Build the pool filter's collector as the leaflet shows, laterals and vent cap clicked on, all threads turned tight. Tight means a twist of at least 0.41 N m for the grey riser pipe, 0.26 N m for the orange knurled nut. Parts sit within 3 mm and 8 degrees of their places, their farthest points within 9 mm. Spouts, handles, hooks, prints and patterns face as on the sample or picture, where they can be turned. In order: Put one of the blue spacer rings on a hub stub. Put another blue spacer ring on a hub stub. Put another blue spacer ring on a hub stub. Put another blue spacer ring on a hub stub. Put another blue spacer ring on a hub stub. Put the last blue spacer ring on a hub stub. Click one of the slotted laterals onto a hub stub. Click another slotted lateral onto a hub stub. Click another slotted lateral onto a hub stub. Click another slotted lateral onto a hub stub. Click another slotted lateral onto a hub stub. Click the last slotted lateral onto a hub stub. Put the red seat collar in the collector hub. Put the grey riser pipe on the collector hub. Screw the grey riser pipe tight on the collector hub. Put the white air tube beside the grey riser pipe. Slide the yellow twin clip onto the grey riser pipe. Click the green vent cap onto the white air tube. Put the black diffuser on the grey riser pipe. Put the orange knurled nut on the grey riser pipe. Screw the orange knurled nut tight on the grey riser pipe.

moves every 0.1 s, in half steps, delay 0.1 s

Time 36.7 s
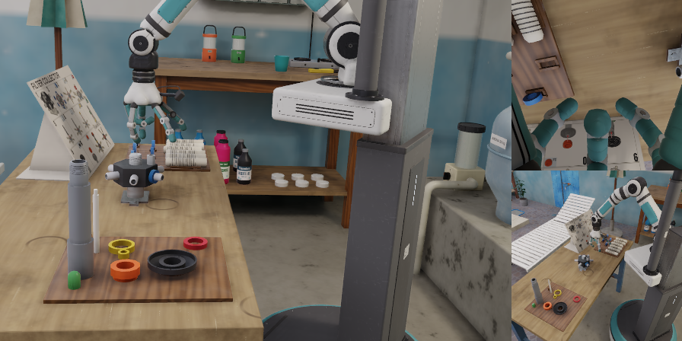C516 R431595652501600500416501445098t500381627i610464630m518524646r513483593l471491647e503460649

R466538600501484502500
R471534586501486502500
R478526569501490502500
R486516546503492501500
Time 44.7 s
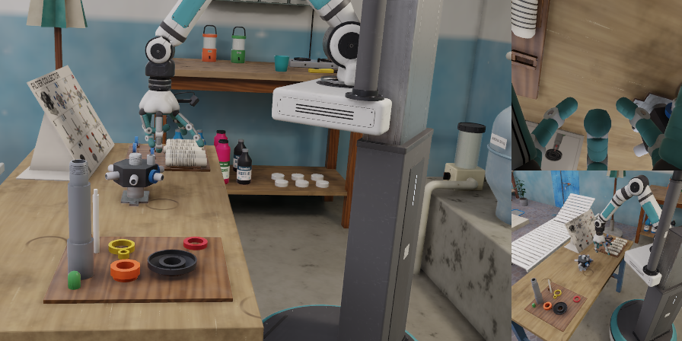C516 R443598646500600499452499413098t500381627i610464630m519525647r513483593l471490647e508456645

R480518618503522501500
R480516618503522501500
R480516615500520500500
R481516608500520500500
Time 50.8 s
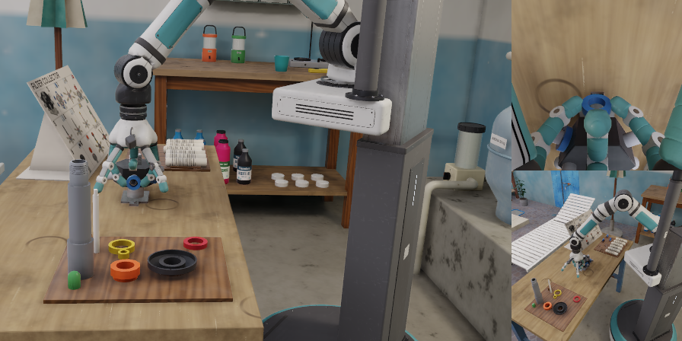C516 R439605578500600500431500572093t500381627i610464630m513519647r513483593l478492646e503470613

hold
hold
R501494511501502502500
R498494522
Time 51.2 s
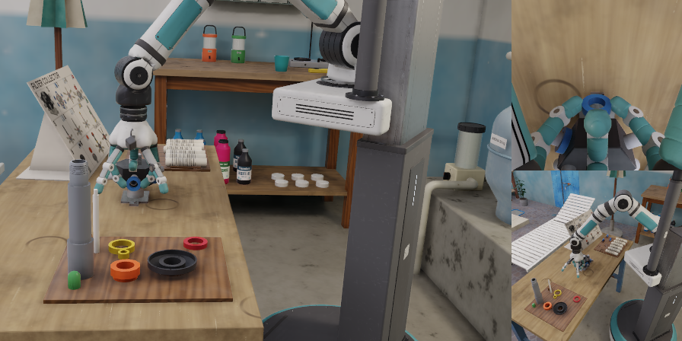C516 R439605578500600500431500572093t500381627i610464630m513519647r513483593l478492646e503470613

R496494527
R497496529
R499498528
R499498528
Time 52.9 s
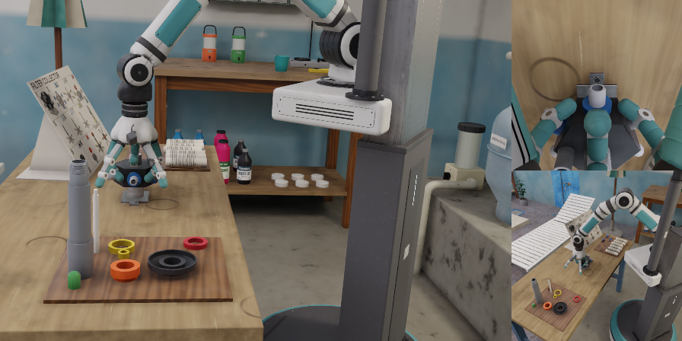C516 R437604587499600501431499573100t500381627i610464630m521528646r513483593l470489645e502468617

Rm497495500
hold
Rm498497499
Rm498497500
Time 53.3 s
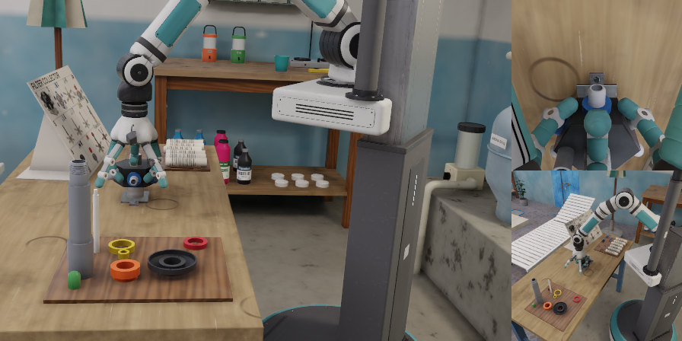C516 R437604587499600501431499573099t500381627i610464630m519526647r513483593l472490646e502468617

Rm498498500
R502496499m499499500
R503480494
R503460489
R504432491500496500500
R502416504500490500500l499500500
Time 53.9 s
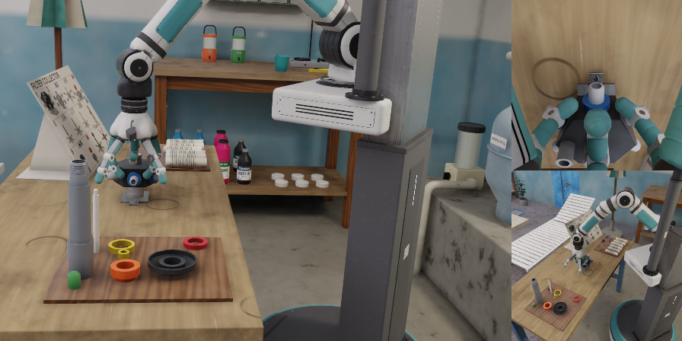C516 R437600585499600501431499573097t500381627i610464630m518524647r513483593l472490646e504466617

R495432546500474500500
R487462589499460498500m500501500
R483486612499456498500
R483498616500458500500
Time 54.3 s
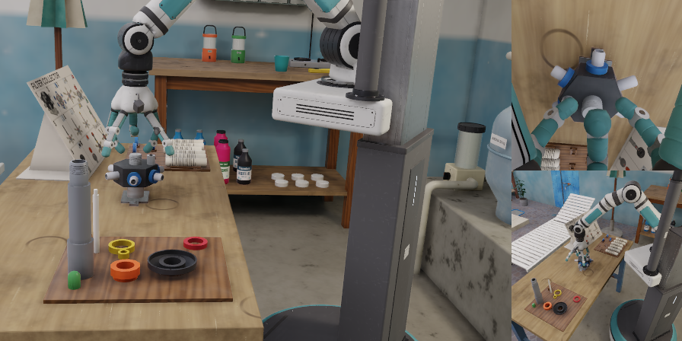C516 R436587594499600500419500559097t500381627i610464630m518524647r513483593l471490646e509459624

R483504616502460499500
R483502616502460499500
R483504616501460502500
R483504616501460502500
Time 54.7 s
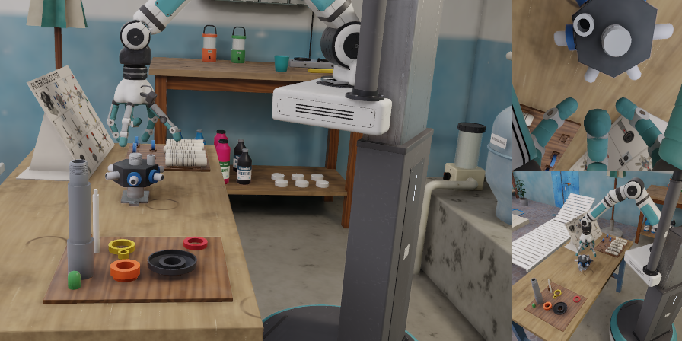C516 R432588620500600500405500531098t500381627i610464630m518525647r513483593l471490646e507458635

R482508614502458499500
R482512614502458499500
R484518613501460502500
R484522613501460502500
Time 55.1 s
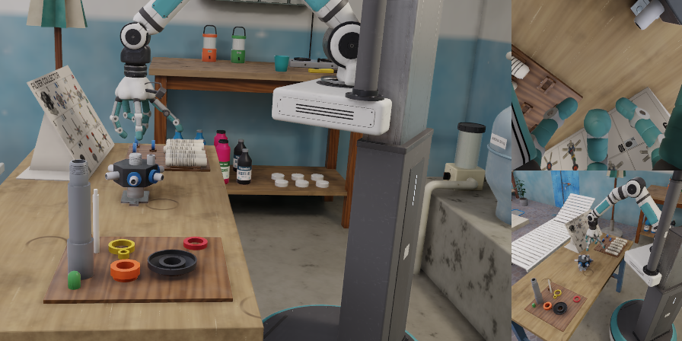C516 R427590645500600500400500501098t500381627i610464630m518525647r513483593l471490646e504460646

R483526612503458501500
R483530612502458499500
R485530611500460500500
R484530609501460502500
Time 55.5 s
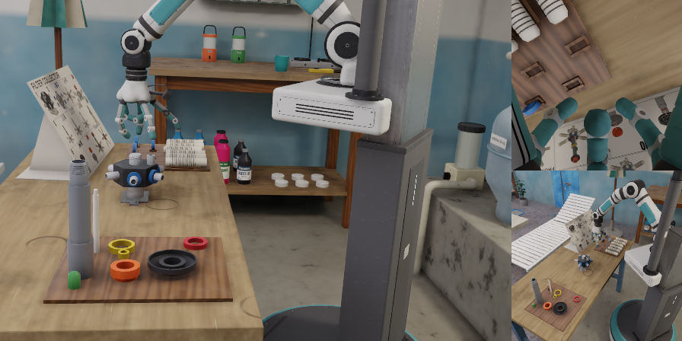C516 R423596669501600500405500470098t500381627i610464630m518525647r513483593l471490646e499466657

R484528604501462502500
R485526599501464502500
R488522584501470502500
R491518568503476501500
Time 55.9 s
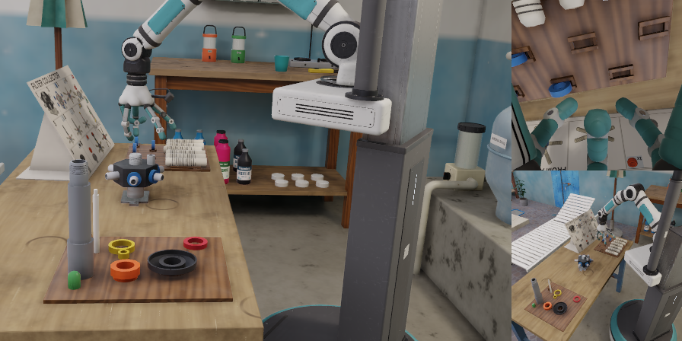C516 R419603692500600499417500444098t500381627i610464630m518525647r513483593l471490646e494475669

R494512549503482501500
R498506530500488500500
R501502515
R500500504
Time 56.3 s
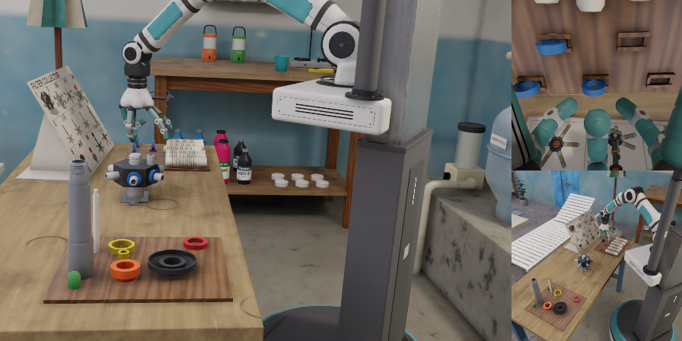C516 R417606703500600500426500433098t500381627i610464630m518525647r513483593l471490646e493481674

hold
hold
R503508501
R503520501501498502500
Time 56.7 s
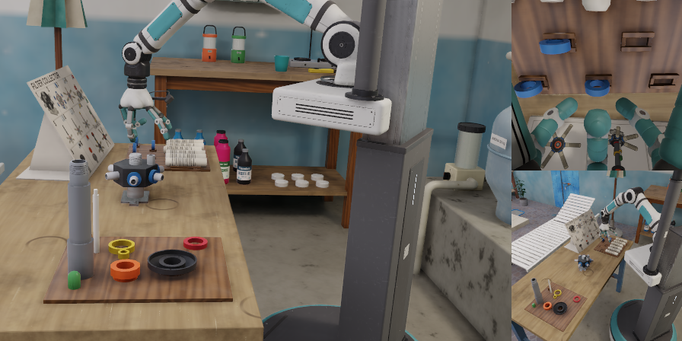C516 R417606704500600500426500433098t500381627i610464630m518525647r513483593l471490646e493481675

R502530499
R502530499
R502524499
R503516501
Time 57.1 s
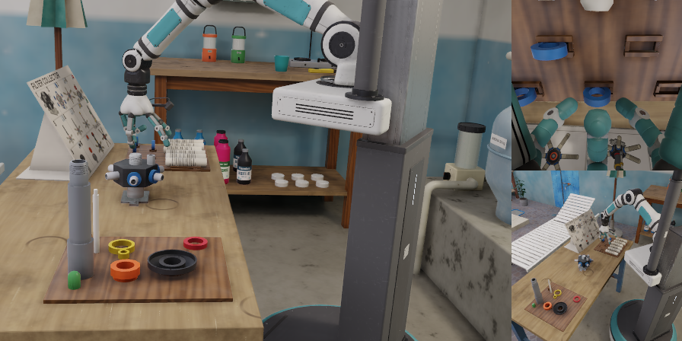C516 R417612704500600500427500432098t500381627i610464630m518525647r513483593l471490646e491484675

R503508501
hold
hold
hold
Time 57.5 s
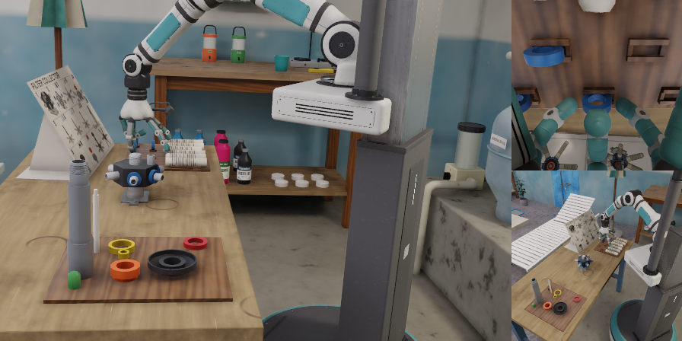C516 R417615704500600500427500432098t500381627i610464630m518525647r513483593l471490646e490486676

Rm495493500l508503500
hold
hold
hold
Rm498497499l503501500
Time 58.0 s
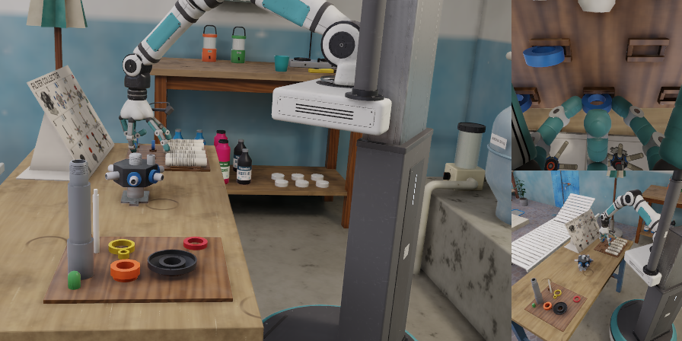C516 R417615704500600500427500432094t500381627i610464630m514520648r513483593l477492647e490486676

Rm496496497l504502499
Rm495494496l506503498
Rm494494496l506503498
Rm494494496l508504497
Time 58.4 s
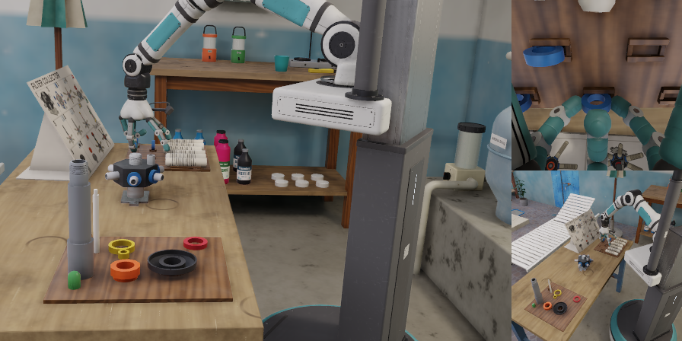C516 R417615704500600500427500432092t500381627i610464630m514518646r513483593l478492647e490486676

Rl508505496
hold
hold
R502478499
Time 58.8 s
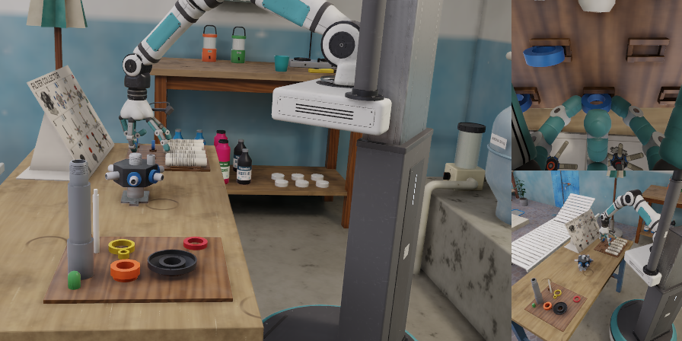C516 R417615704500600500427500432092t500381627i610464630m514518646r513483593l478492647e490486676

R503456494
R503440467500504500500
R501436436500510500500
R501436413500514500500
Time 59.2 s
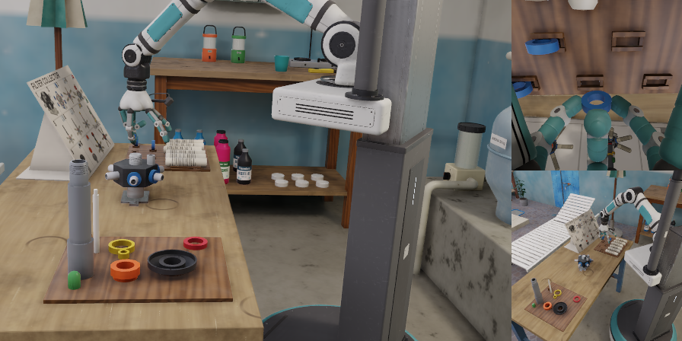C516 R417605699500600500425500434092t500381627i610464630m514518646r513483593l478492647e492480673

R501440402500516500500
R503440396500516500500
R502440394497516499500
R502446394497516499500
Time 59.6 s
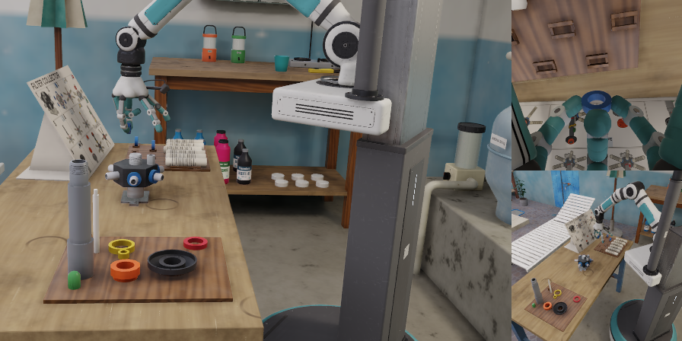C516 R417592677499600501418500443092t500381627i610464630m514518646r513483593l478492647e497469662

R501456393499518498500
R502468385500518500500
R501482384498516501500
R501500384498516501500
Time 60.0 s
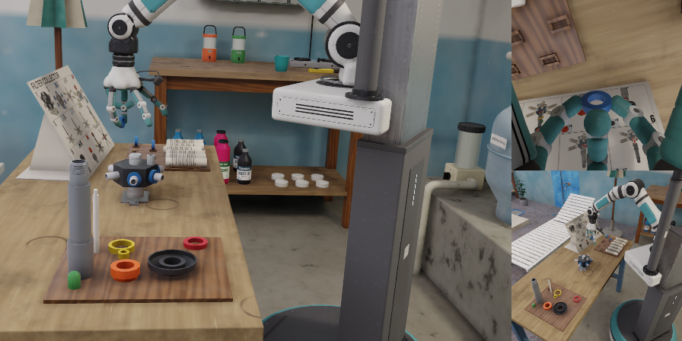C516 R417584652500600501411500454092t500381627i610464630m514518646r513483593l478492647e500463650

R501512384497516499500
R502520383499516498500
R502522385500516500500
R500528391498518501500
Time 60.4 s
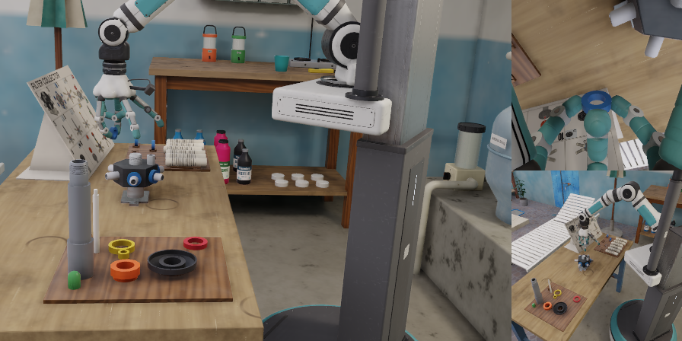C516 R417588627501600501406501466092t500381627i610464630m514518646r513483593l478492647e499465639

R503538405498516501500
R505552443498512501500
R505562479498506501500
R504552500
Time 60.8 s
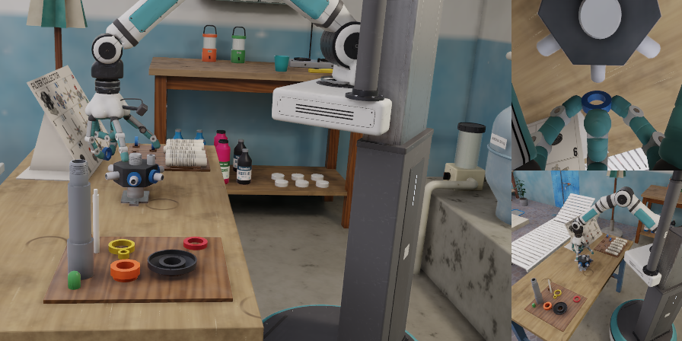C516 R417598610500600501403500476092t500381627i610464630m514518646r513483593l478492647e496471630

R505534502
R505514502
R503502501
hold
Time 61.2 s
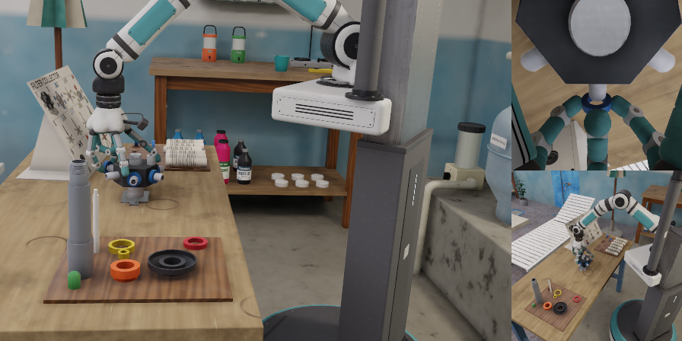C516 R417604610500600500403500476092t500381627i610464630m514518646r513483593l478492647e493475629

hold
R512498496500502500500
R520498491
R524496489
R527496490
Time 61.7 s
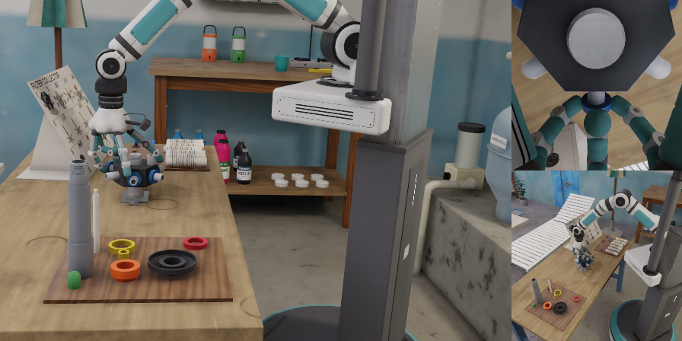C516 R420604609500600500403500477092t500381627i610464630m514518646r513483593l478492647e494474628

R525498491
R521496493
R514498497
hold
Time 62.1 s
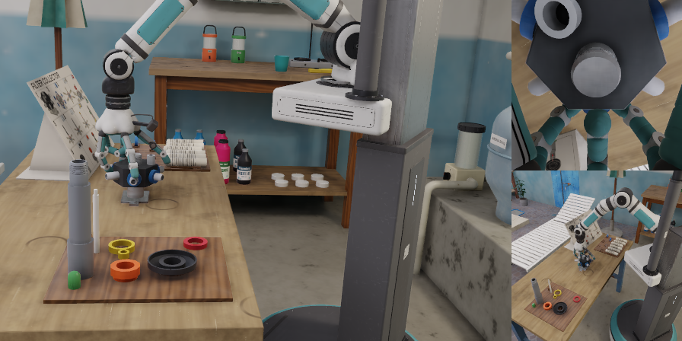C516 R424604607500600500403500477092t500381627i610464630m514518646r513483593l478493647e496472627

hold
hold
Rm505507499l491497500
Rl492497499
Rm505507499l492497499
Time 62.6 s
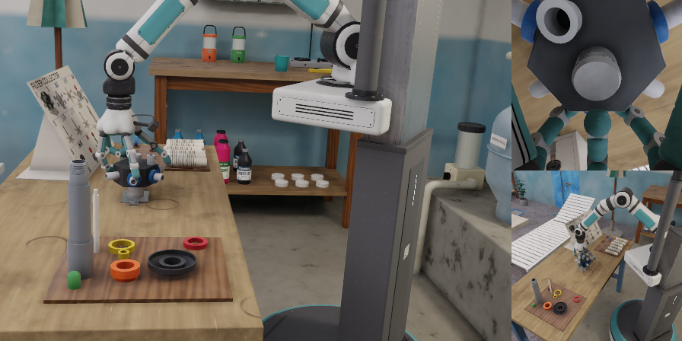C516 R424604607500600500403500477094t500381627i610464630m515520645r513483593l475492647e496472627

Rm504506500l495498500
Rm501502501l499500500
Rl501500500
Rm499499501
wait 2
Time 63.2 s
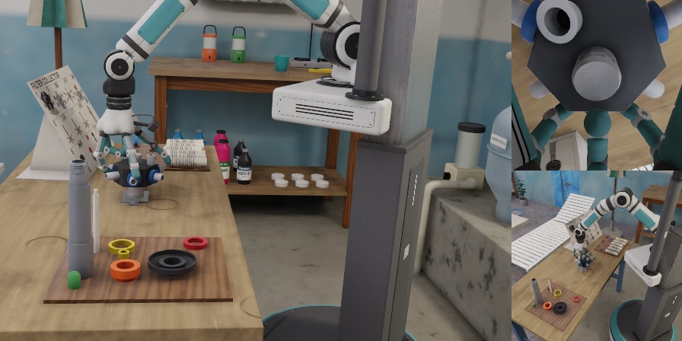C516 R424604607500600500403500477099t500381627i610464630m519526646r513483593l470490646e496472627

R496480502
R492460507
R494440522
R500432541500496500500
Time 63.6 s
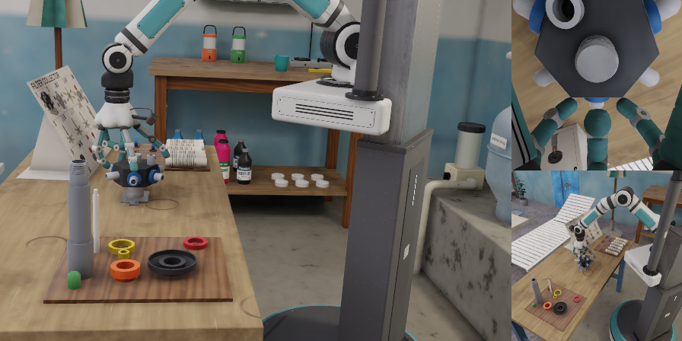C516 R423599608500600500403500477098t500381627i610464630m519525646r513483593l471490646e497470628

R505444572500490500500
R509464600500486500500
R511474612500486500500
R512476614500486500500
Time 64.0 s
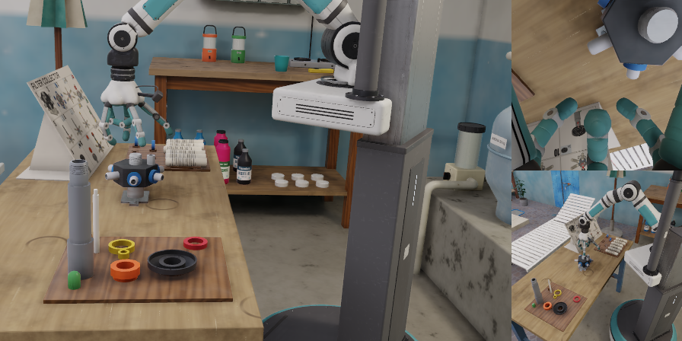C516 R424589625500600500405500469098t500381627i610464630m519525646r513483593l471490646e502462636

R511476612503486501500
R509478613503484501500
R510486615502484499500
R510494615500486500500
